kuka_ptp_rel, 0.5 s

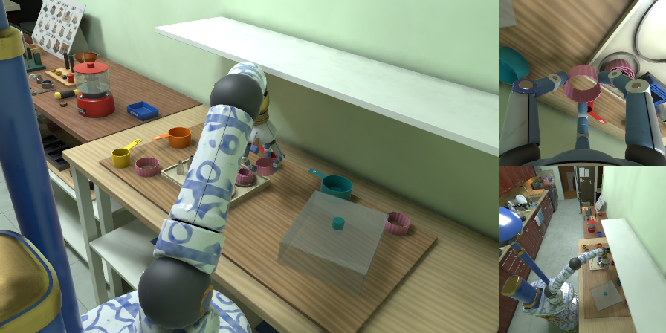R joints -24 45 14 68 -24 61 -50, 606 278 959, 22 -8 -97, -4 99 -9, 53, tips 0 -35 146, 30 17 146, -31 17 146. Torso joints 517. Base. Camera -216 -367 1585, 65 55 -52, 68 -73 6

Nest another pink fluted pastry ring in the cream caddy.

PTP_REL {A1 -1.47, A2 2.02, A3 1.91, A4 -2.74, A5 6.29, A6 1.96, A7 7.75}
GRIP(38.7)
